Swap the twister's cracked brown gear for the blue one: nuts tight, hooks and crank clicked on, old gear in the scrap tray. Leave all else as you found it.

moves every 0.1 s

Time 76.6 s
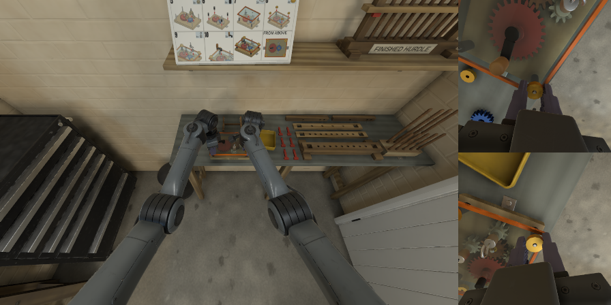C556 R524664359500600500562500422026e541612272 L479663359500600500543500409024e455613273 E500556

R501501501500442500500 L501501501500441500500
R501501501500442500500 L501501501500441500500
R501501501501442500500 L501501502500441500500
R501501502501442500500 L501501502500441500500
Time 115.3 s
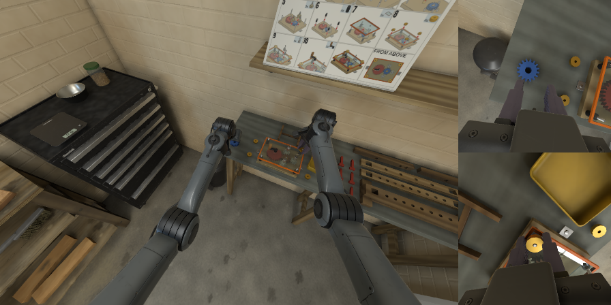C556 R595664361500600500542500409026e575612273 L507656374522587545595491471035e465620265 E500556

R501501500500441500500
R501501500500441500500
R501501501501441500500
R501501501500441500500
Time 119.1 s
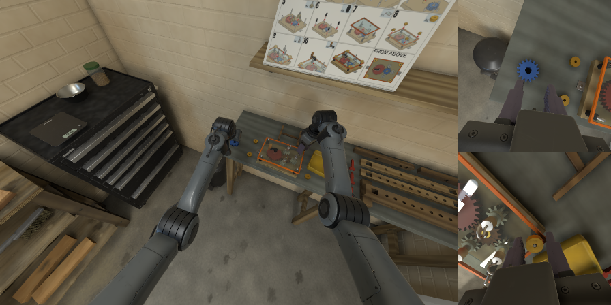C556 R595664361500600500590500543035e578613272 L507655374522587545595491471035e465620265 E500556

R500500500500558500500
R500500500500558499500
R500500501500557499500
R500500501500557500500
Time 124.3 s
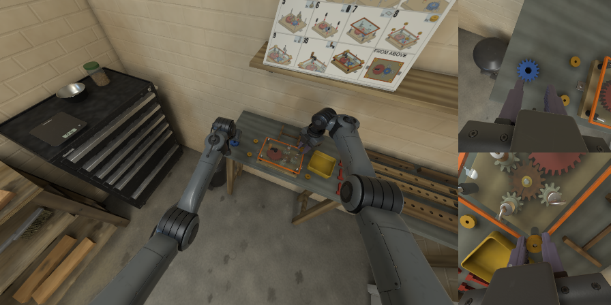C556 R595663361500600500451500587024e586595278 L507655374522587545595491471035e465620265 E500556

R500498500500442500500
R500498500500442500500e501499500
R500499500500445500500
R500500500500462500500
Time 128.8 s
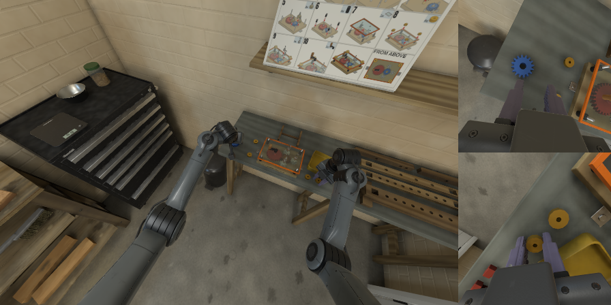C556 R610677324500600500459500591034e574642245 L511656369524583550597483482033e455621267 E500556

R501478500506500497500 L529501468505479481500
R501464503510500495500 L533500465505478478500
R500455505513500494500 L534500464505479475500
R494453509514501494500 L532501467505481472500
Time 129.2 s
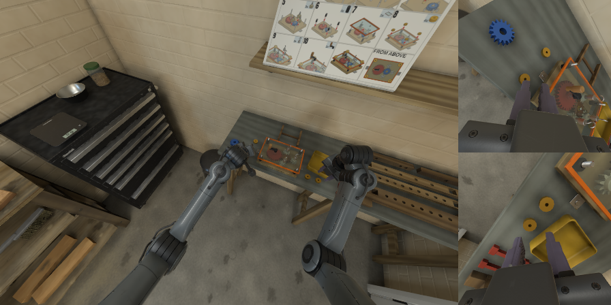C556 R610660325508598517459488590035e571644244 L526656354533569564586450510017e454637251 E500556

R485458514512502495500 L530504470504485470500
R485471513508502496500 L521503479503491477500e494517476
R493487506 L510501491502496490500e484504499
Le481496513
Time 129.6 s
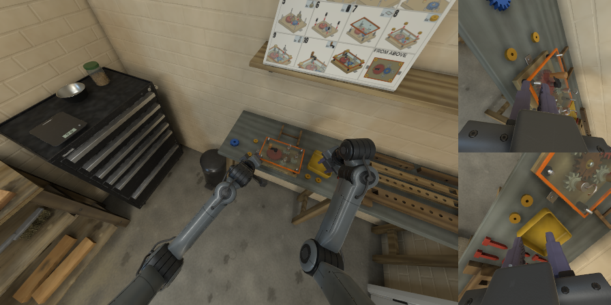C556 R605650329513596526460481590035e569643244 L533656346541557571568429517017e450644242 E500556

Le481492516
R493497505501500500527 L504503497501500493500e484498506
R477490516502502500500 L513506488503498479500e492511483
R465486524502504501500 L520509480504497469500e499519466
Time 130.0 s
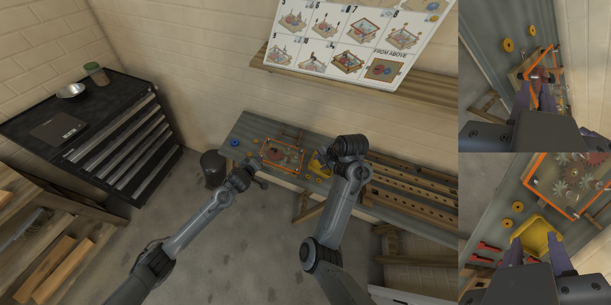C556 R598647334513595527462479590048e569642246 L537658343551545574552416516017e444645242 E500556

R462484526503505500500 L522510480505499465500
R461483528506504499500 L524512485507501466500
R461483529511504497500 L527516491510501470500
R463483529514504496500 L530516501511501477500e526495504
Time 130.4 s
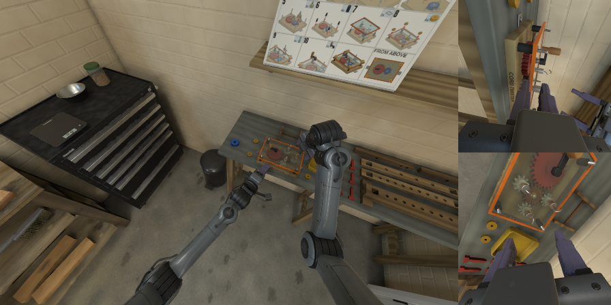C556 R581640346519591537467470590062e570639251 L548665338564509576507400505017e450650230 E500556

R466484528515504496500 L530510515507501488500e529485523
R470485526513503496500 L525502523504501496500e527480529
R477488519510502497500 L519499519e520481526
R485493511507501498500 L511501512500500500483e511487517
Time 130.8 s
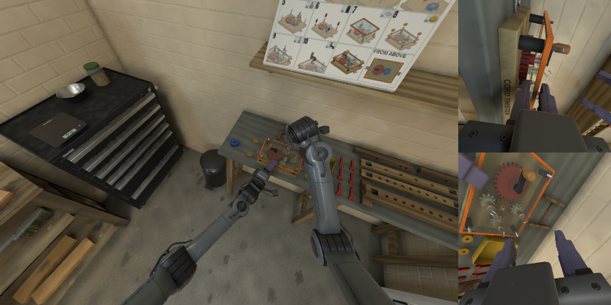C556 R569634356526582551469457585062e576635254 L558666346565499576500400499017e461643240 E500556

R492497505 Le505494508
hold
R500500500
hold
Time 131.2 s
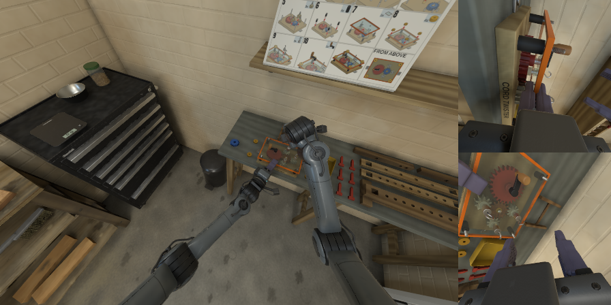C556 R568634357526581553469455584062e578635254 L558666346565500576500400500006e462641242 E500556

hold
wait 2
L500497500
L500493500
L500489501
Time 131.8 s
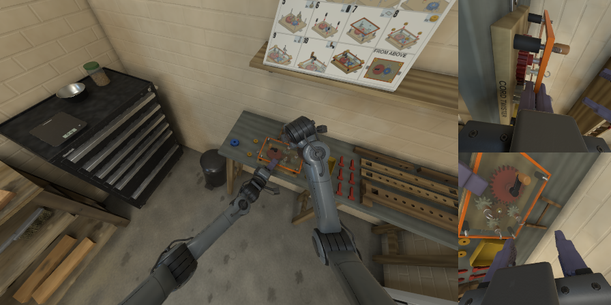C556 R568634357526581553469455584062e578635254 L558665346565501576501400501006e462641242 E500556

L500487501
L500484501
L500481501
L498474501
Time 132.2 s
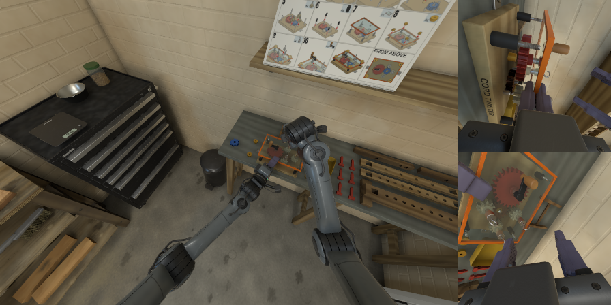C556 R568634357526581553469455584062e578635254 L558658346565501576501400501006e460642242 E500556

L494468503502499498500
L480475511502496498500
L466485518502493499500e482503502
L458493521502492499500
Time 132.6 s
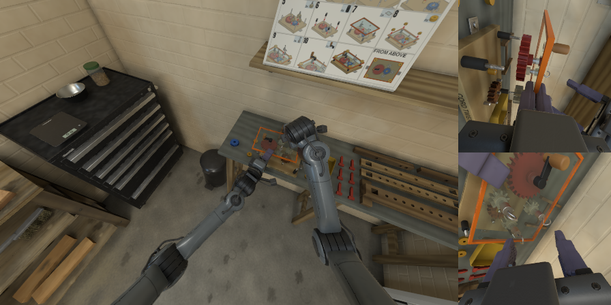C556 R568634357526581553469455584062e578635254 L547650352559501580501400500006e454643242 E500556

L456496522501492499500
L456498522501492499500
L457499521501492499500
L457499521501492499500
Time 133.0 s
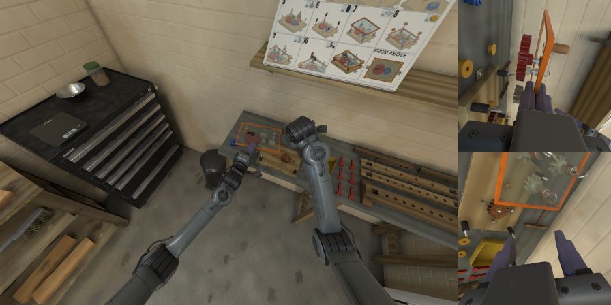C556 R568633357526581553469455584062e577635254 L528649361549501587500400501006e447645242 E500556

L456499522501492499500e483499504
L456499522502492499500
L456498522502492499500
L457499520501493499500
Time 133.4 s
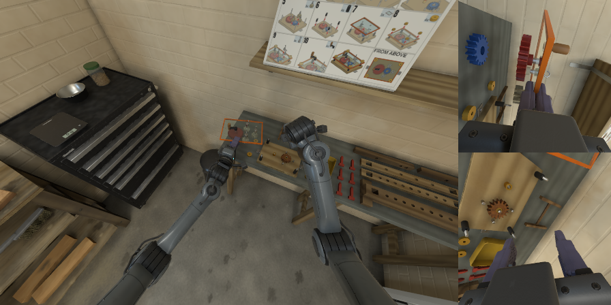C556 R568633357526581553469455584062e577635254 L509649371539500592499400500006e440644243 E500556

L459498520501493500500
L466498517502494500500
L476498512502495499500
L487499506
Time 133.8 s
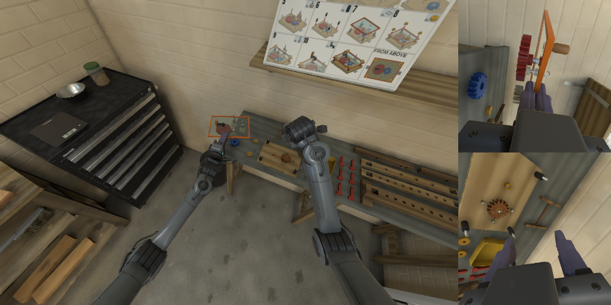C556 R568633357526581553469455584062e577635254 L495649377531500595499400500006e437644245 E500556

L496499502501499500500
hold
hold
hold
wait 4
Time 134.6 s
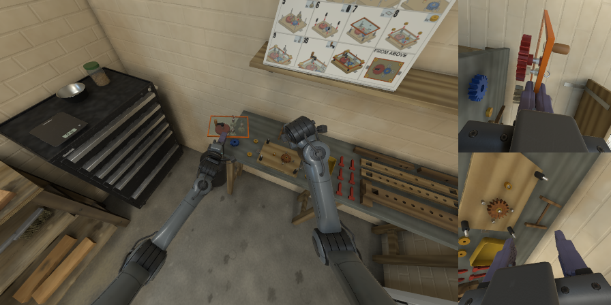C556 R568633357526581553469455584062e577635254 L495649377530500595500400500006e437643245 E500556

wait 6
R501502500499500501500
R505515499490498504500
R509531497479495507500
R511541496472492510500
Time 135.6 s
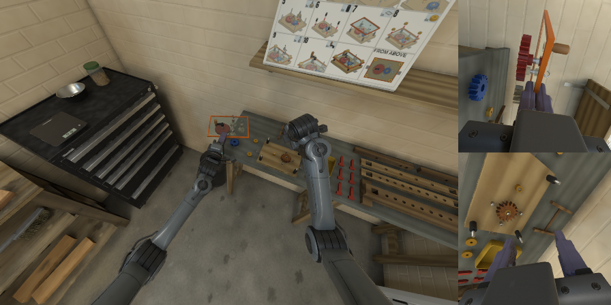C556 R571640356519590540468467589062e570634256 L495649377530500595500400500006e437643245 E500556

R512544495469491511500
R509538495473492510500
R507527496481494508500 L500498501
R504515497490497505500
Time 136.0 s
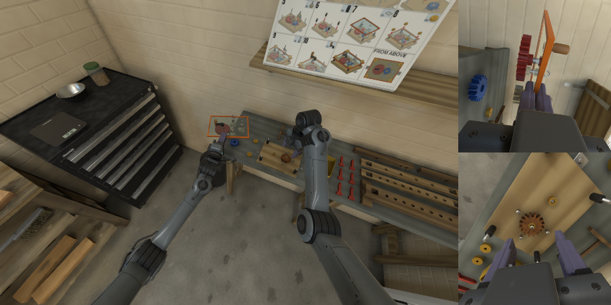C556 R575657354502600503460498592062e565625266 L495649377530500595500400500006e437643245 E500556

hold
R500500500500500500500
hold
R500499501
hold
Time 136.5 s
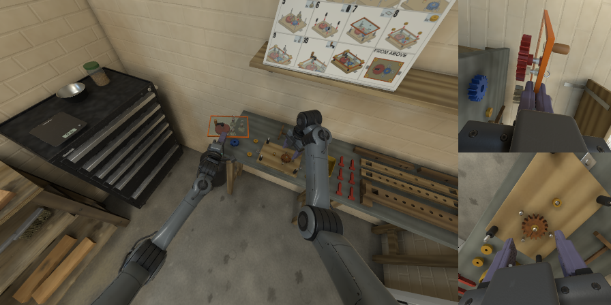C556 R575658353500600500459500591062e566624267 L495649377530500595500400500006e437643245 E500556

hold
L500498501
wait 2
L500498500
hold
R500506500
R499516500
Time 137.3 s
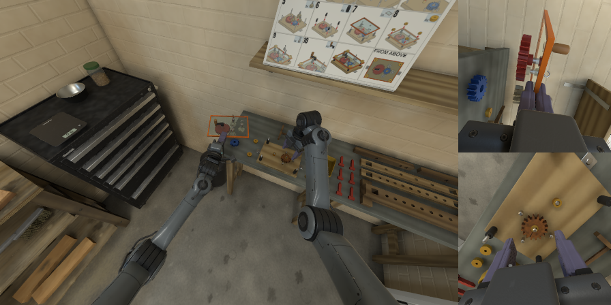C556 R575660353500600500459500591062e566624267 L495649377530500595500400500006e437643245 E500556

R499523500
R500526501
R500525501
R500519500
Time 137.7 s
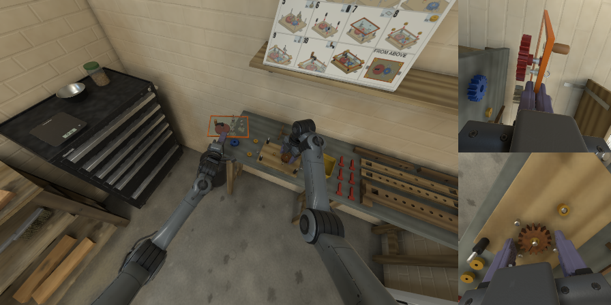C556 R575671353500600500459500591062e567626265 L495649377530500595500400500006e437643245 E500556

R500511500
hold
R500500501
R500500501500500500478
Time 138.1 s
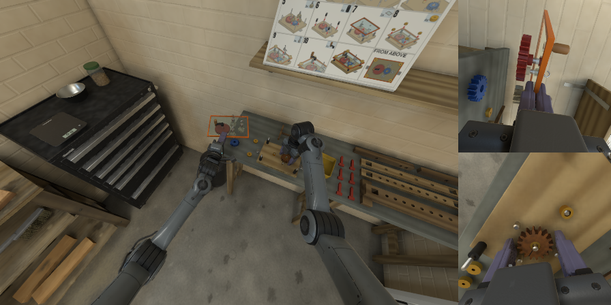C556 R575673353500600500459500591062e568626265 L495649377530500595500400500006e437643245 E500556

hold
hold
hold
hold
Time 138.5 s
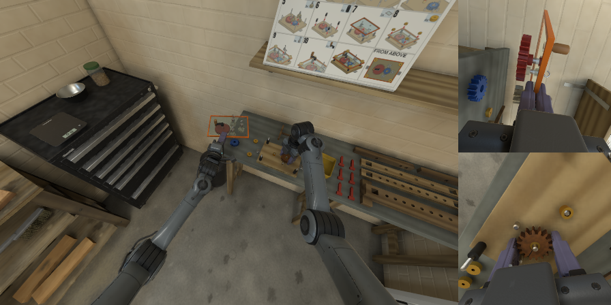C556 R575673353500600500459500591052e568626265 L495649377530500595500400500006e437643245 E500556

hold
R500497501
R500486501
R501473500
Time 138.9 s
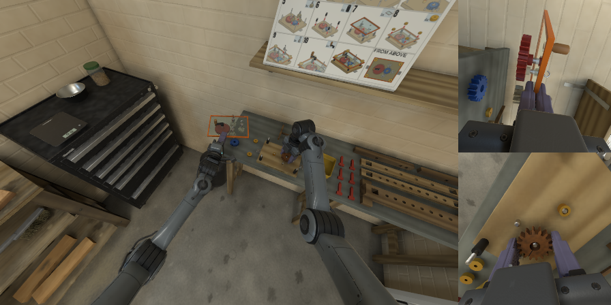C556 R575669354500600500459500591052e567626265 L495649377530500595500400500006e437643245 E500556

R509464499500498500500
R519463498500496500500
R535478495499495500500
R548498493499492500500
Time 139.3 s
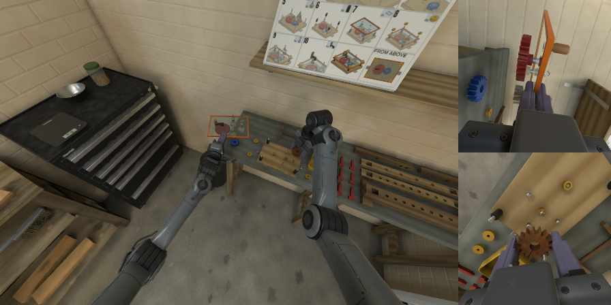C556 R586657352500600500453500588052e569623267 L495649377530500595500400500006e437643245 E500556

R553508492500491500500
R553509492501491500500
R551509493500492499500
R547508493500492499500
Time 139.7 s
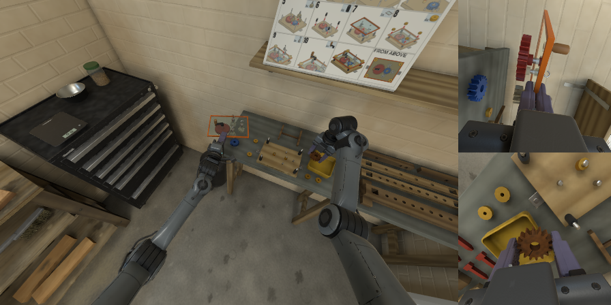C556 R609661348500600500442500581052e581621266 L495649377530500595500400500006e437643245 E500556

R538506494500493500500
R528505496500495500500
R514502499
R504500500
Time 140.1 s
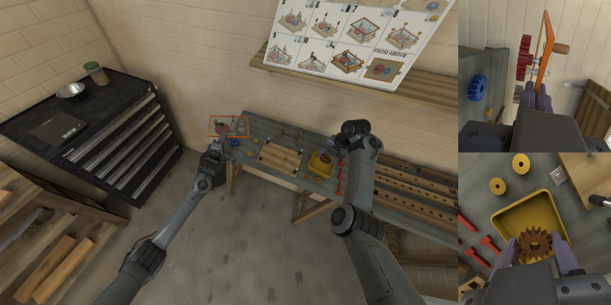C556 R619663347500600500437500577052e588619265 L495649377530500595500400500006e437643245 E500556

hold
hold
R501510500
R501520500
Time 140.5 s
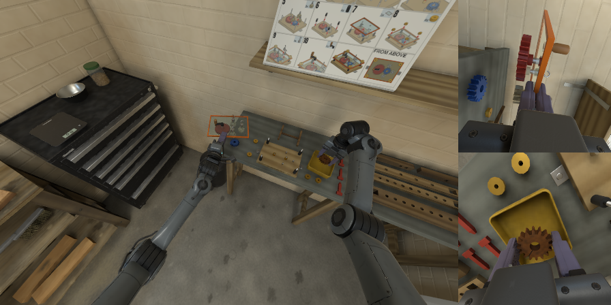C556 R620666346500600500437500577052e588619265 L495649377530500595500400500006e437643245 E500556

R501524499
R502522500
R502518500
R501513500501500500510
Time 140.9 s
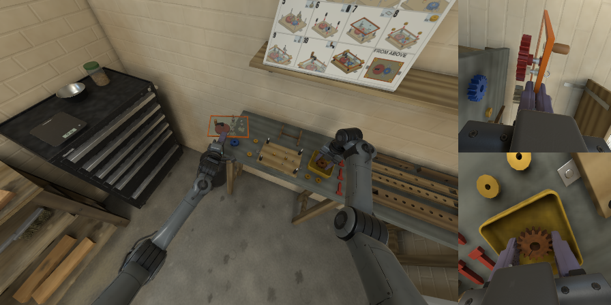C556 R620675346500600500437500577052e590620264 L495649377530500595500400500006e437643245 E500556

R500507500501500500507
R500502500500500500500
R500499501
hold
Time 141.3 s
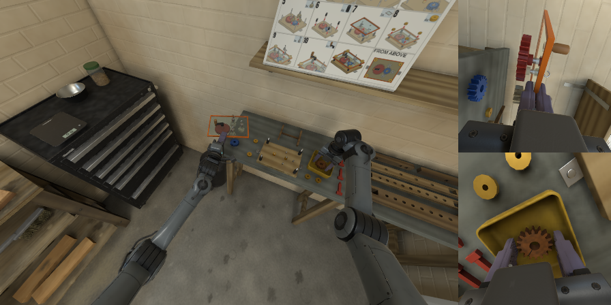C556 R620676346500600500437500577059e591620263 L495649377530500595500400500006e437643245 E500556

hold
R500498500
R500489501
R500479501
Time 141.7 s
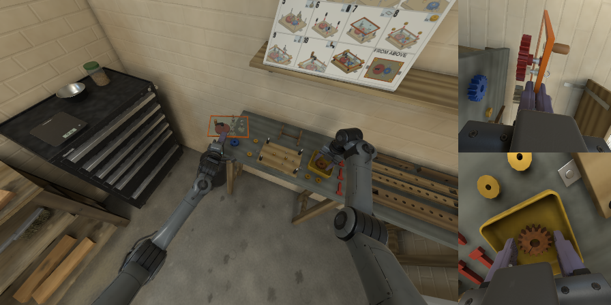C556 R620673346500600500437500577059e590620263 L495649377530500595500400500006e437643245 E500556

R500470501
R500468500
R500471500
R500477501
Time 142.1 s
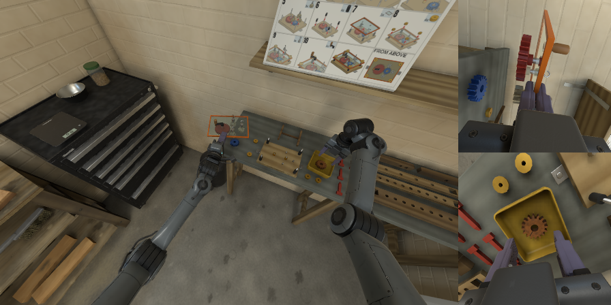C556 R620660346500600500437500578059e588618265 L495649377530500595500400500006e437643245 E500556

R500487501
hold
hold
hold
B500500501
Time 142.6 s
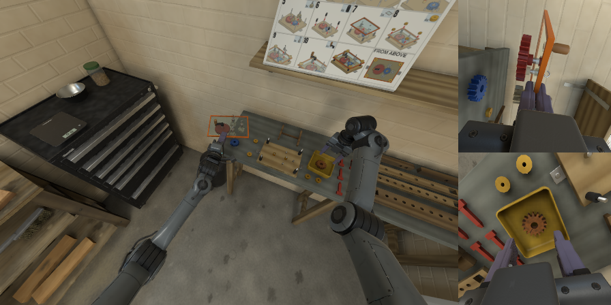C556 R620658346500600500437500577059e588617266 L495649377530500595500400500006e437643245 E500556

B501501509
B503504524
R498500501 B505507541
B507509555
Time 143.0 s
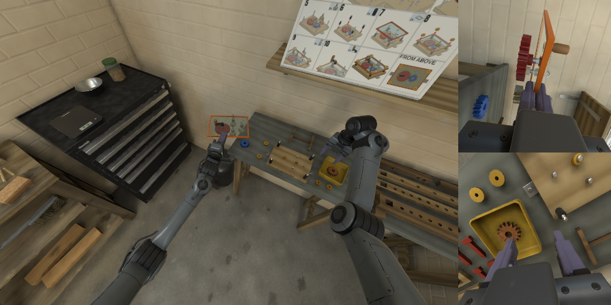C556 R620658346500600500437500577059e590617264 L495649377530500595500400500006e439643246 E500556

B507510563
B507511565
B507510562
B506509554
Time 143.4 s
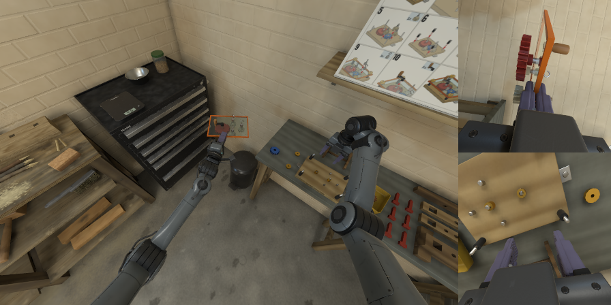C556 R620658346500600500437500577059e590617264 L495649377530500595500400500006e439643246 E500556

B505507542
B503504526
B501501510
hold
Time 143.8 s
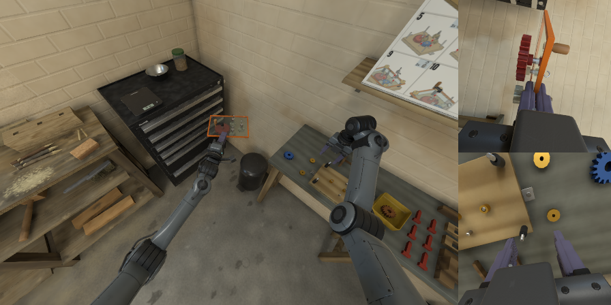C556 R620658346500600500437500577059e588618266 L495649377531500595500400500006e437643245 E500556

hold
hold
hold
hold
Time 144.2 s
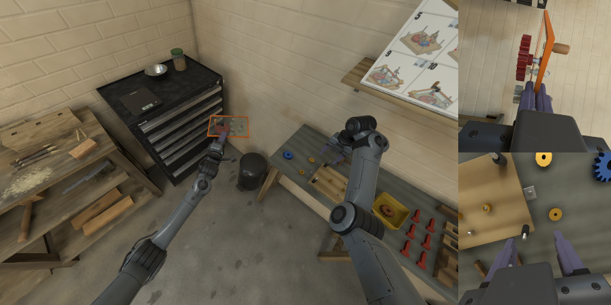C556 R620658346500600500437500577059e588618266 L495649377530500595500400500006e437643245 E500556

R498500501500501500505 L500499500
R486499505500505500500
R473499510500509500500
R462498514500513500500
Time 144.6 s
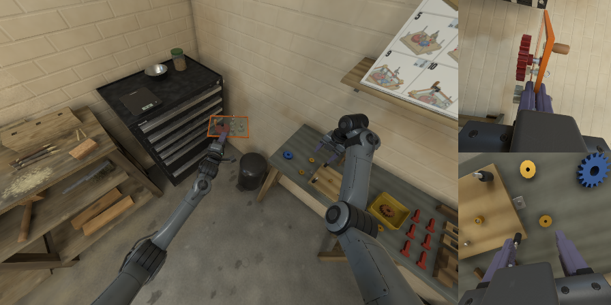C556 R612658349500600500445500583064e585618267 L495649377530500595500400500006e437643245 E500556

R456498516500516500500
R453499516500518500500
R453501516500518500500
R455504516500516500500
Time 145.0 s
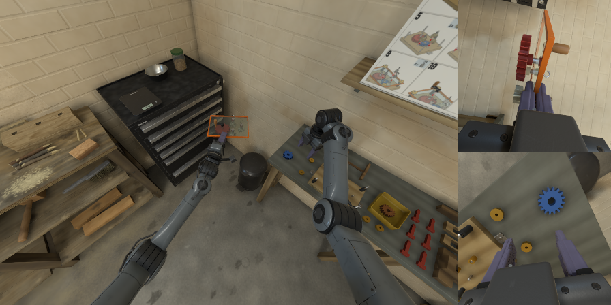C556 R592658356500600500469500595064e576618269 L495649377530500595500400500006e437643245 E500556

R460506514500514500500
R469507511500511500500
R479505508501508500500
R489503504501505500500
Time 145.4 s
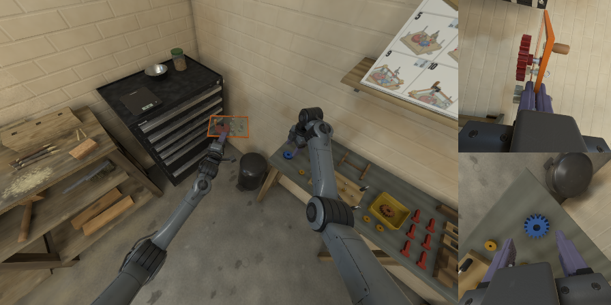C556 R580660360501600500484500599064e571616271 L495649377530500595500400500006e437643245 E500556

hold
hold
R501499501
hold
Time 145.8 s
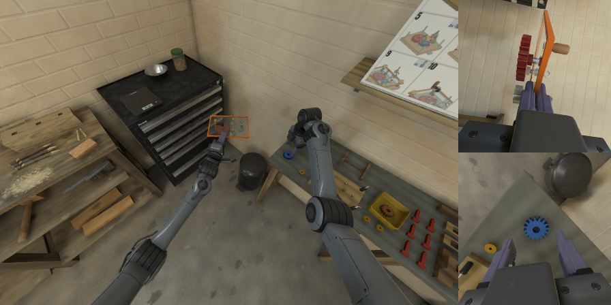C556 R579661360501600500484500599064e570617271 L495649377530500595500400500006e437643245 E500556

R500501501500499500500
R501511501500494501500
R502521502500490501500
R502528502500492500500
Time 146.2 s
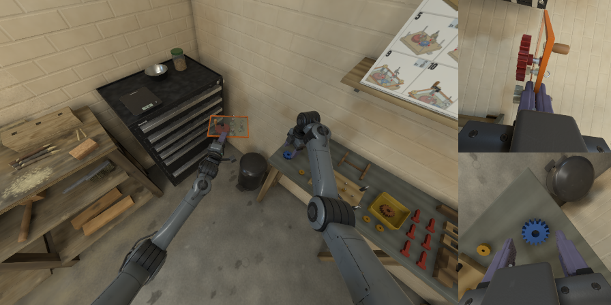C556 R580667361500600500475500597064e571616272 L495649377530500595500400500006e437643245 E500556

R501530502500495500500
R501525501500497500500
R501517501
R500508501
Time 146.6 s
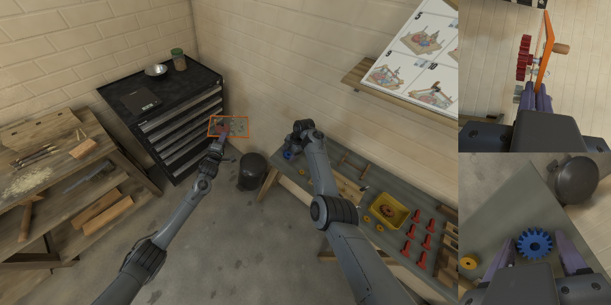C556 R580677361500600500472500596064e573615272 L495649377530500595500400500006e437643245 E500556

hold
hold
R500500500500500500476
hold
hold
